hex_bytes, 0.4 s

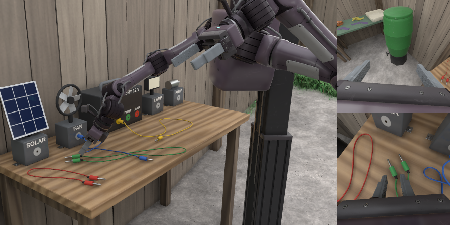R -323 578 1291, -57 82 4, 6 0 100, 30. L 42 139 795, -79 50 -35, -33 14 93, 110. Base. Camera 635, 1 31 95, 100 -2 0

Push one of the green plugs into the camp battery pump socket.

8177FE9DF800800800BB3800800800800800800000800800800
